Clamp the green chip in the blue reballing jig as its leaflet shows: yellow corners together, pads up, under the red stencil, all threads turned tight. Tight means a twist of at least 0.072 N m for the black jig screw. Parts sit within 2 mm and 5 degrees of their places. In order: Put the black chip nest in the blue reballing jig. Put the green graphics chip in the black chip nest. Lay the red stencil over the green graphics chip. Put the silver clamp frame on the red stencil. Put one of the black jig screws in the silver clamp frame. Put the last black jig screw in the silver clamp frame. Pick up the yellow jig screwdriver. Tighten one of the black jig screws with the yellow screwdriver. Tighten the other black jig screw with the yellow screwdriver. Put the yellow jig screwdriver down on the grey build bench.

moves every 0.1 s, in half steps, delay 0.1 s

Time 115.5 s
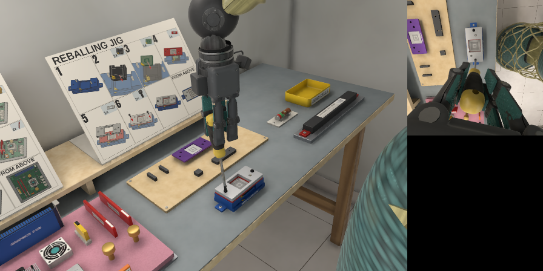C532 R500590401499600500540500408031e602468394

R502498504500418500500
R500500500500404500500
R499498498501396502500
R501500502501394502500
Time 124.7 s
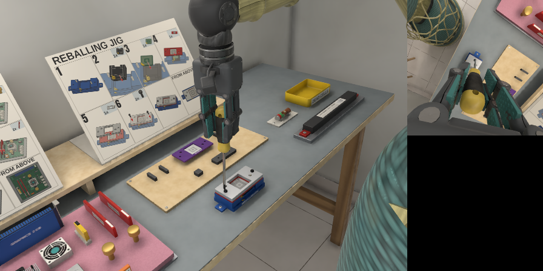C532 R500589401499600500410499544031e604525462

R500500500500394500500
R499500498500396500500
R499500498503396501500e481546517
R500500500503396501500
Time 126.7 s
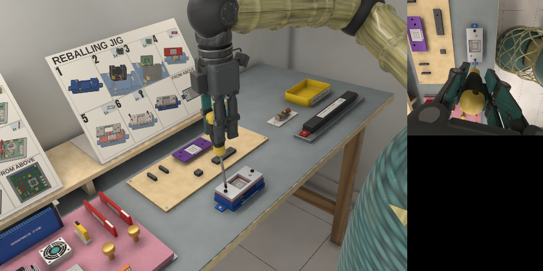C532 R500590400500600500547500412031e594556473

R499506498500556500500e506486498
R500502500500586500500
R500500500500600500500
R502500499499602498500e515460489
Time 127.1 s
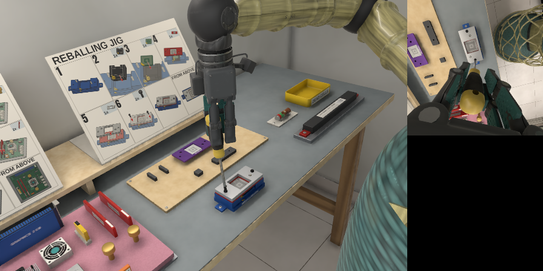C532 R500591401499600500510500401031e595553473

R502500499499604498500
R501500497499604498500
R501500497499602498500e512462486
R501500497497602499500
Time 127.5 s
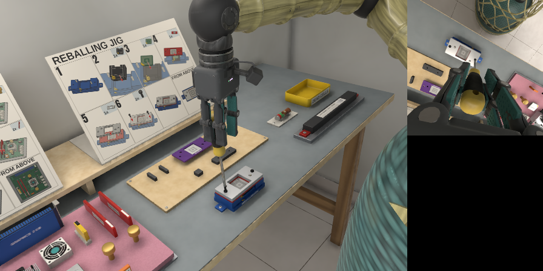C532 R500591401499600500436500424031e599543470

R499500498497602499500
R498500496497602499500
R498500496497604499500e510462483
R497500497497604499500
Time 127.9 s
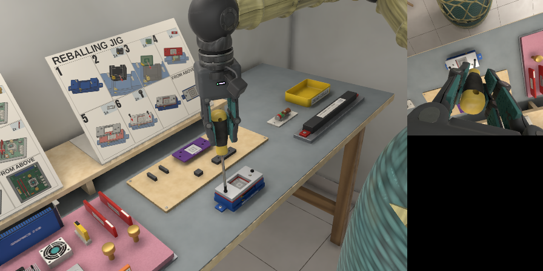C532 R500591400500600501400500492031e601533466

R497500499496604502500
R497500499498604501500
R498500501498606501500
R498500501498608501500e513456475
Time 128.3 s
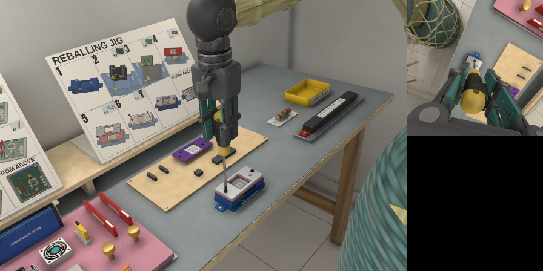C532 R500591400500600500426500567031e603523460

R500500500500608500500
R500500500500608500500
R500500500499608498500
R500500500499608498500
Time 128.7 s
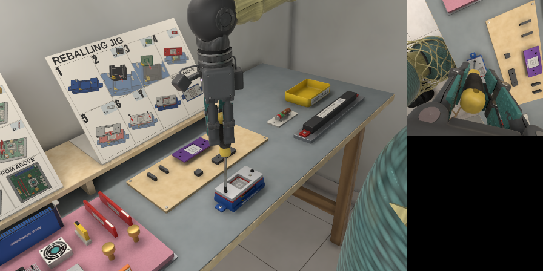C532 R499591401499600500500500600031e606512454

R502500499499608498500
R502500499499608498500e506450454
R501500497499608498500
R501500497497608499500
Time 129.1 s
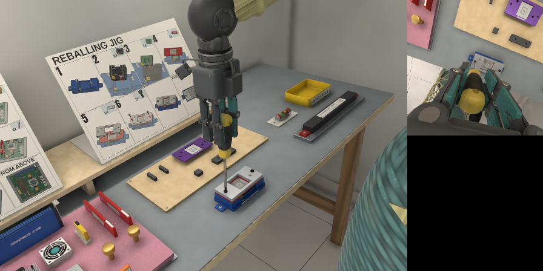C532 R500591401499600500574500567031e608500443

R501500497497608499500
R501500497499608498500
R501500497499608498500
R501500497499608498500
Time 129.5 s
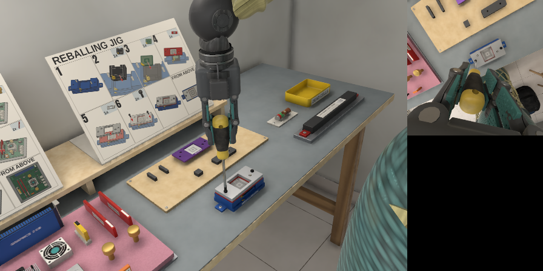C532 R500591401499600500599501490031e608487429

R501500497499606498500
R501500497498606496500
R501498497500594496500e477456421
R501490497500550496500
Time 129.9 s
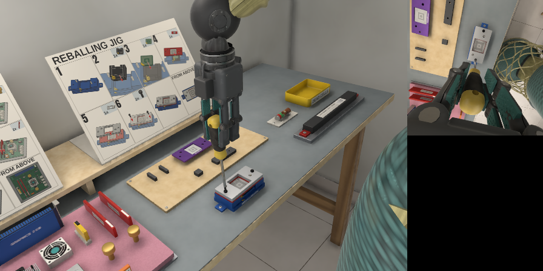C532 R500591401498600500559501419031e606474409

R502486499499498498500e509514527
R500490500499452498500e518542579
R499498503500424500500
R498500501500408500500
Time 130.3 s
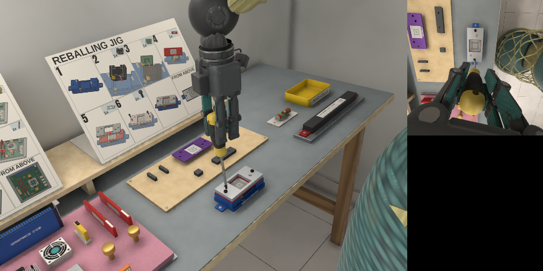C532 R501589400500600500555500416031e607476412

R499498498501398502500
R500498500499394503500
R501500502500394500500
R500502500500394500500
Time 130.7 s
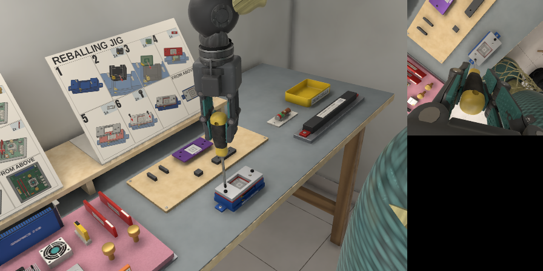C532 R500589401499600500597501477031e609488430

R498500496500394500500
R500500500500398500500
R500500500500404500500e496542541
R499500498500406500500
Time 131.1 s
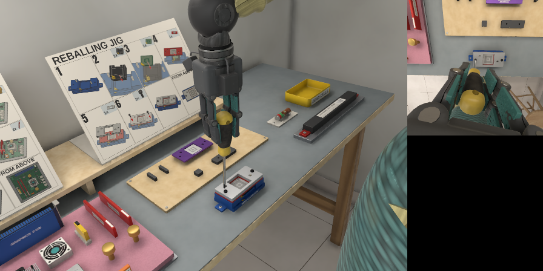C532 R500589401500600500584500555031e609500444

R499500498501400502500
R498500501501396502500
R500500500500394500500
R499500498500392500500
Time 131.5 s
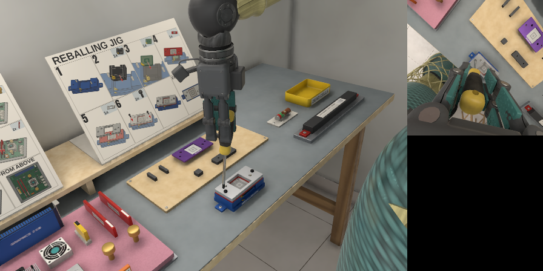C532 R500589401499600500522500598031e608510452

R499500498500392500500
R500500500500392500500
R500500500500392500500
R499500498501394502500e484554529
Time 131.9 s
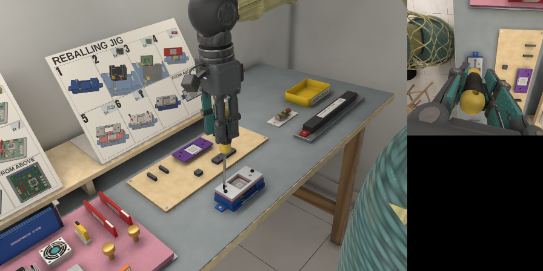C532 R500589400500600500442500582031e605522460

R497500499501394502500
R498502501502392499500
R500500500502394499500
R499500498500396500500e484548520
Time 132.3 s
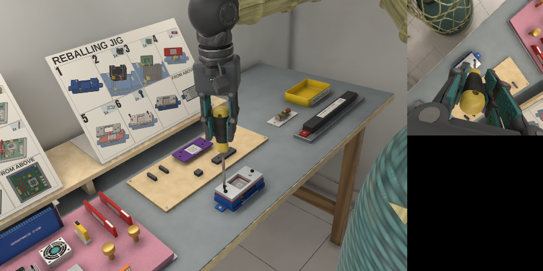C532 R500589401500600500401500512031e602533466

R499500498500398500500
R500502500500398500500
R499500498503398501500
R499500498503398501500e482544514
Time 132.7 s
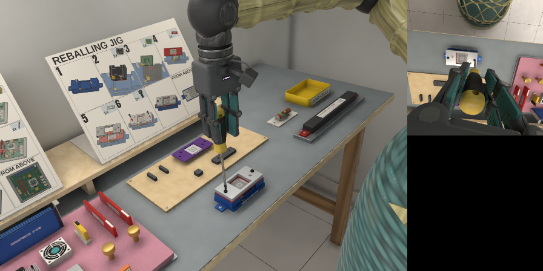C532 R500589400500600499422500438031e599543469

R499500498500398500500
R498500501500398500500
R500500500501398502500
R499500498503400501500e480544509
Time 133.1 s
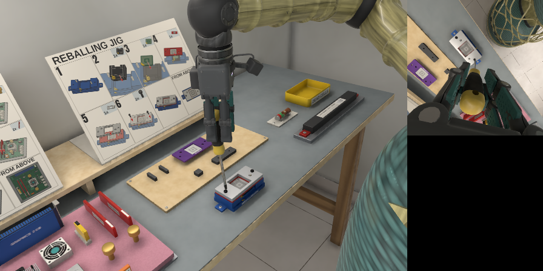C532 R500589400500600500490500401031e595552472

R499500498502434499500
R500500500499474498500
hold
hold
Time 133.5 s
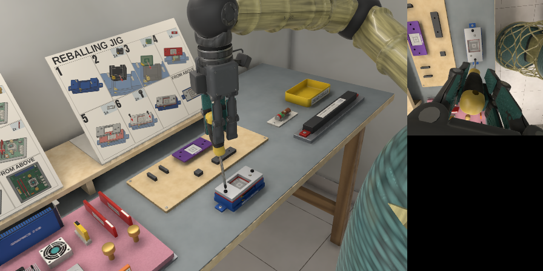C532 R500589400500600500539500408031e593558473

R497502499501486502500
R497506499501474502500
R499508498500496500500
R499510498499528498500
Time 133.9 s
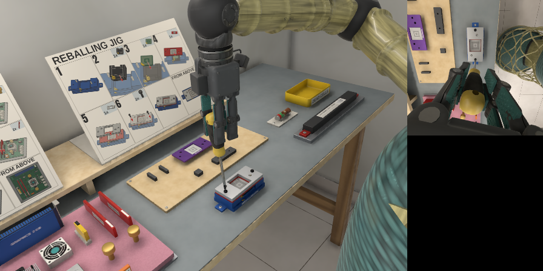C532 R500590400499600500548500412031e592560474

R499506498500564500500
R502502499500590500500e515468494
R502500499499602498500
R500500500497604499500
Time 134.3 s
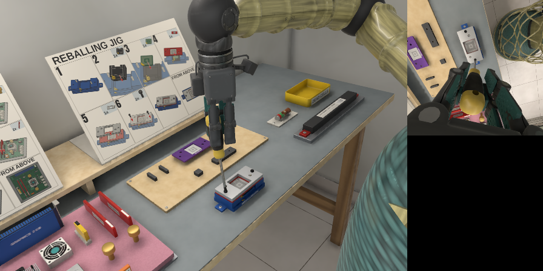C532 R500591400499600500506500400031e594555473

R500500500497604499500e515462489
R501500497497604499500
R501500497497604499500
R501500497497604499500e512462486
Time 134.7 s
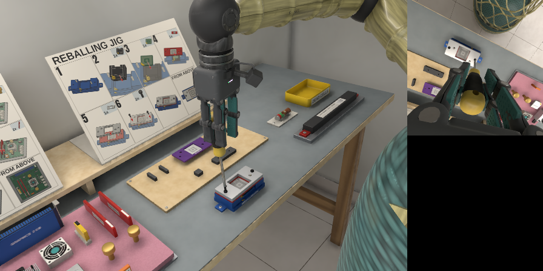C532 R500591400499600501432500427031e598546470

R498500496497604499500
R498500496496604500500
R497500497496604500500
R497500499496606500500e513462484
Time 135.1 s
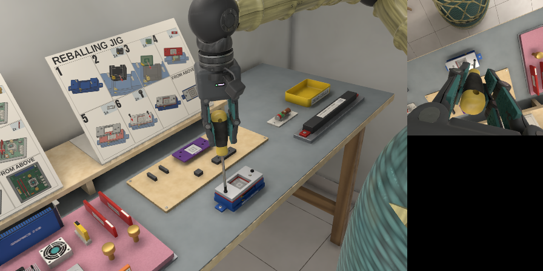C532 R500591400500600501400500498031e601536467

R497500499497606499500
R497502499498606501500
R500502500498606501500
R500502500497606499500e514460477
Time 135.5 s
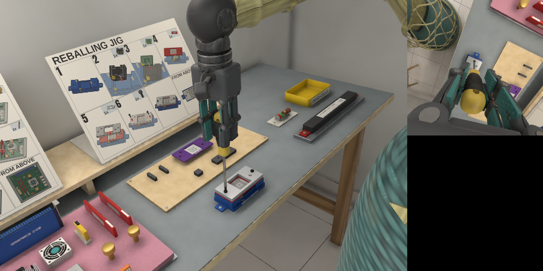C532 R499591400500600500429500570031e603526462

R501502502497606499500
R500502500499600498500
R500500500499564498500
R500500500499524498500
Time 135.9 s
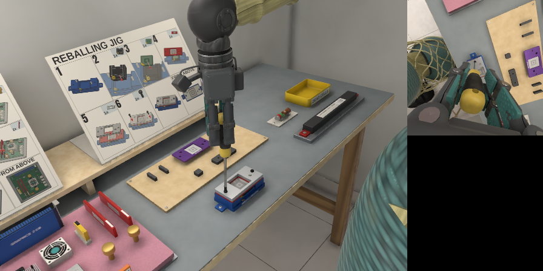C532 R500591401499600500498500600031e606516456

hold
hold
R499498498500496500500
R499492498500486500500
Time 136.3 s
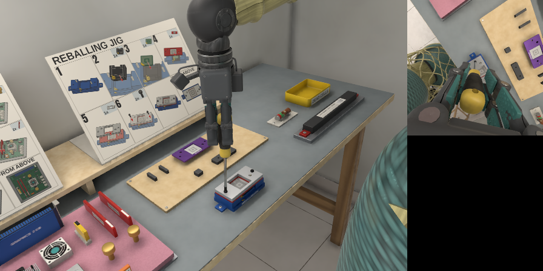C532 R500591401499600500507500600031e606515455

R500482500500484500500
R503474503500486500500
R518482523501490506500
R537494547500496515500e584536525
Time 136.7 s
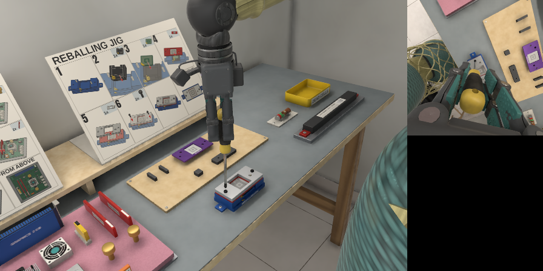C532 R500588401500600500496500600031e607515456

R555500568498498520500
R563504576498496520500
R561508576498496520500
R561512576499498522500
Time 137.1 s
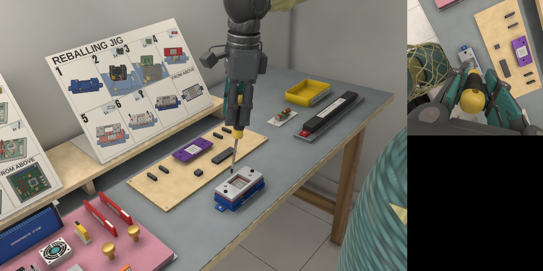C532 R511588414486599498493501600031e630525461

R562518578499498522500
R561524576500496522500
R554530571500496520500
R551538563497498519500
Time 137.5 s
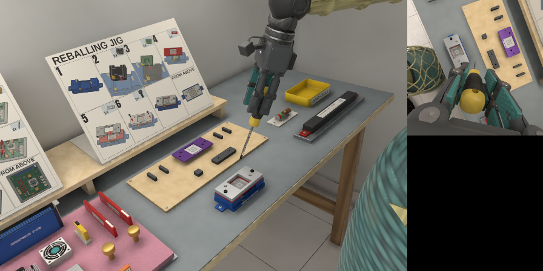C532 R524592432469595497490500599031e660543461

R538542544498498516500
R525542524499498513500
R515540509501500506500
R515538505e520532496
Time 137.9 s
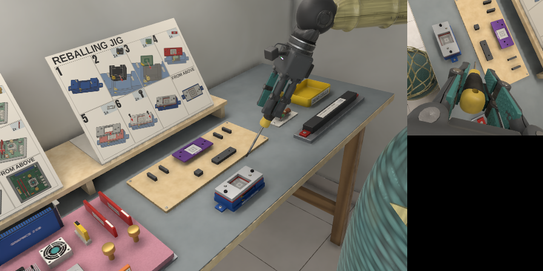C532 R533601442457590494488501599031e678559457

R529540503
R545544505
R548554506
R542558506
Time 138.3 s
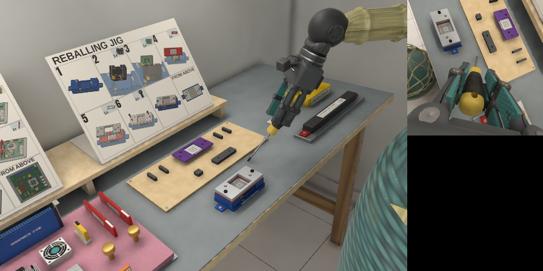C532 R541609443455589495488500599031e686567454

R536558504
R534556503
R527558502
R520558502
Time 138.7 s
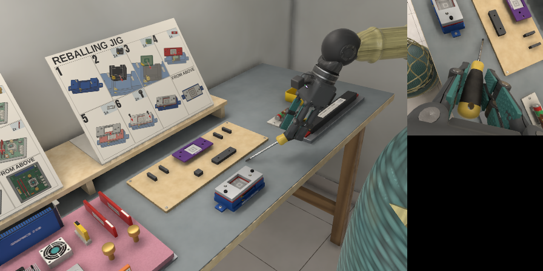C532 R549622444455589494488500599031e695576449

R515556500
R511550500
R506532499
R502514499
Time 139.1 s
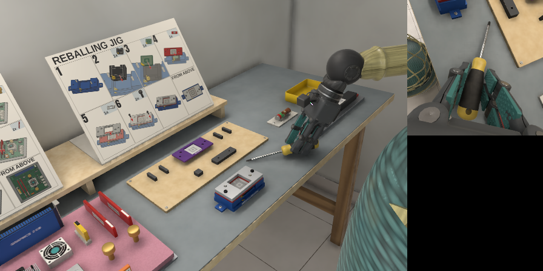C532 R553634445455589494488500599031e699580446

hold
hold
R500508500500500500517
hold
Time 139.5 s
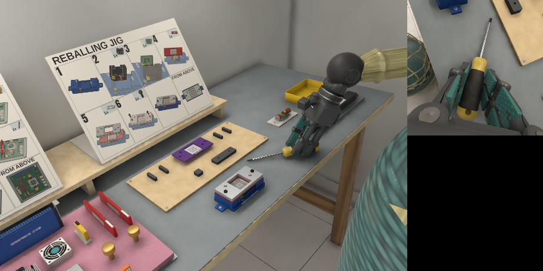C532 R553635445456590495488500599031e699580446

hold
hold
R500494500499500498503
R502472499
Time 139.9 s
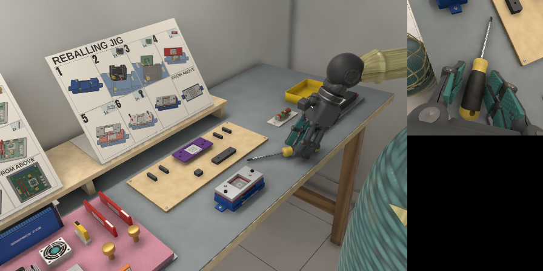C532 R553635445456590495488500599046e699581446

R506446499500500500504
R515430500
R523428503500500500504
R526426504
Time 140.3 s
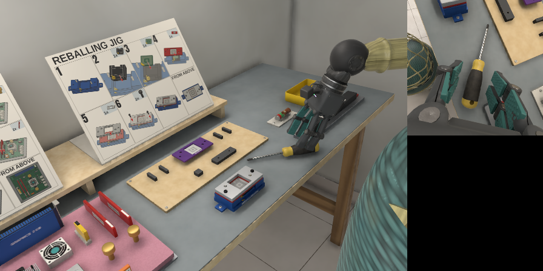C532 R555625445456590495488500599056e701580444

R520442502
R509472501
hold
hold
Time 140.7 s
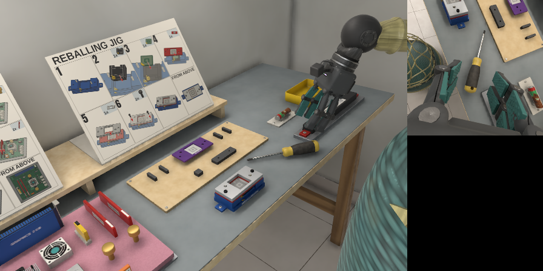C532 R560614445456590495488500599060e704580441

hold
hold
hold
hold
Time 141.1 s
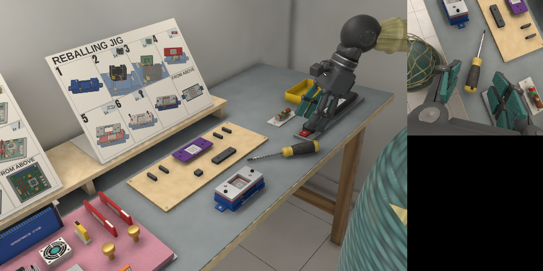C532 R560614445456590494488500599060e704580441

hold
hold
hold
hold
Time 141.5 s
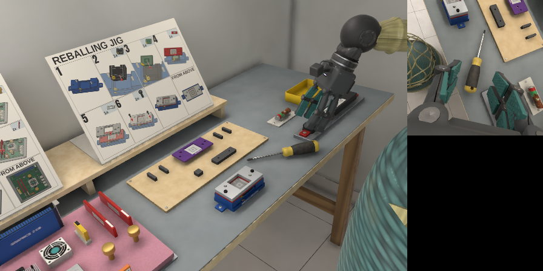C532 R560614446456590494488500599060e704580441

done
